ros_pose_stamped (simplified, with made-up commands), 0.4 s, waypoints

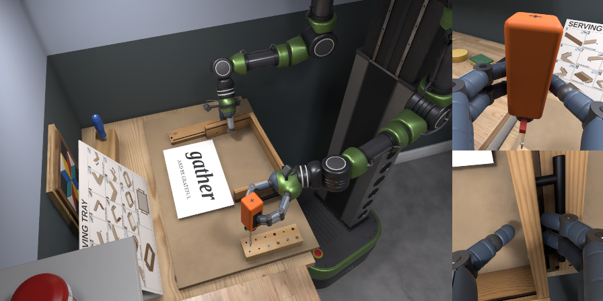R 376 -273 913, -3 -8 -100, -28 -96 8, 28, tips 0 -23 145, 12 22 147, -12 22 147. L 585 184 1115, 98 15 -14, 15 -99 -3, 35, tips 0 28 145, 12 -25 145, -12 -25 145. Base. Camera 893 571 1951, -33 -55 -77, -84 54 -3
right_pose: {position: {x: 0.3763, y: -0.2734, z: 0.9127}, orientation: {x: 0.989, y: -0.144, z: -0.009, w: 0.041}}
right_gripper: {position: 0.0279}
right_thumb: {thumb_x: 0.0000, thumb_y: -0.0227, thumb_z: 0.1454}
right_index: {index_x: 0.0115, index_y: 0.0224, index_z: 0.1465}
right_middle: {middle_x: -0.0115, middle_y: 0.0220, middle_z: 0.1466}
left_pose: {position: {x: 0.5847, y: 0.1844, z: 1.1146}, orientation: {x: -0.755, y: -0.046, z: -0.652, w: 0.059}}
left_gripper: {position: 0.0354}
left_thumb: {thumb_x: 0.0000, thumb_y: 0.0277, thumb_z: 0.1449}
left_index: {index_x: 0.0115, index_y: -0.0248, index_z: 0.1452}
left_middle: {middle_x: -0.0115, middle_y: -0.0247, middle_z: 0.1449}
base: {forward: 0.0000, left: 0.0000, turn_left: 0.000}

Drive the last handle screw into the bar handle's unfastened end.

right_pose: {position: {x: 0.3762, y: -0.2736, z: 0.9126}, orientation: {x: 0.989, y: -0.144, z: -0.006, w: 0.036}}
right_gripper: {position: 0.0282}
right_thumb: {thumb_x: 0.0000, thumb_y: -0.0227, thumb_z: 0.1451}
right_index: {index_x: 0.0115, index_y: 0.0221, index_z: 0.1461}
right_middle: {middle_x: -0.0115, middle_y: 0.0216, middle_z: 0.1461}
left_pose: {position: {x: 0.5841, y: 0.1816, z: 1.1151}, orientation: {x: -0.743, y: -0.028, z: -0.666, w: 0.060}}
left_gripper: {position: 0.0210}
left_thumb: {thumb_x: 0.0000, thumb_y: -0.0100, thumb_z: 0.1271}
left_index: {index_x: 0.0115, index_y: 0.0025, index_z: 0.1350}
left_middle: {middle_x: -0.0115, middle_y: 0.0054, middle_z: 0.1319}
base: {forward: 0.0000, left: 0.0000, turn_left: 0.001}
